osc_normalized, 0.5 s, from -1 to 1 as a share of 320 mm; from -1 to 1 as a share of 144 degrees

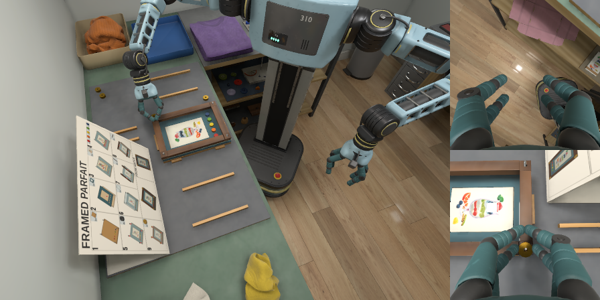R 437 -411 863, 35 35 -87, 71 -71 0, 0, tips 18 -7 130, 19 6 130, -19 20 132, -19 -18 132. L 403 313 905, 24 -4 -97, -17 -99 0, 55, tips 19 35 131, 19 -35 131, -19 -35 131, -19 35 131. Base. Camera 908 134 1636, -49 -24 -84, -43 90 -1

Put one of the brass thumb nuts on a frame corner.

[0.000, 0.000, 0.000, 0.000, 0.000, 0.000, 0.40, 0.000, -0.060, 0.006, 0.000, 0.068, 0.009, 0.000, 0.044, 0.003, 0.000, -0.045, 0.007, 0.000, 0.000, 0.000, 0.000, 0.000, 0.000, 0.01, 0.000, 0.000, 0.000, 0.000, 0.000, 0.000, 0.000, 0.000, 0.000, 0.000, 0.000, 0.000, 0.000, 0.000, 0.000]
